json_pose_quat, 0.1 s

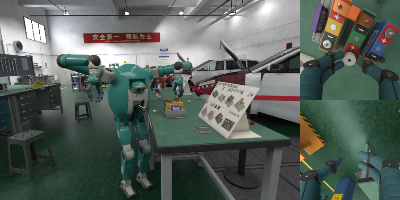R 395 -449 205, 28 -16 -95, -46 84 -28, 31, tips 0 -25 146, 12 24 147, -12 24 147. L 390 224 151, 0 0 -100, -99 15 0, 25, tips 0 22 145, 12 -20 147, -12 -20 146. Base. Camera 1357 -710 378, -81 55 -19, 56 82 -3
{"right": {"position": [0.395, -0.449, 0.205], "rotation": [0.117, -0.258, 0.952, -0.115], "gripper": 0.031, "thumb": [0.000, -0.025, 0.146], "index": [0.012, 0.024, 0.147], "middle": [-0.012, 0.024, 0.147]}, "left": {"position": [0.390, 0.224, 0.151], "rotation": [0.002, 0.653, -0.757, 0.001], "gripper": 0.025, "thumb": [0.000, 0.022, 0.145], "index": [0.012, -0.020, 0.147], "middle": [-0.012, -0.020, 0.146]}, "base": [0.000, 0.000, 0.000]}

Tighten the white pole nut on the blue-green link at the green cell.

{"left": {"position": [0.390, 0.223, 0.151], "rotation": [0.002, 0.822, -0.570, 0.001], "gripper": 0.026, "thumb": [0.000, 0.023, 0.145], "index": [0.012, -0.021, 0.146], "middle": [-0.012, -0.022, 0.146]}}
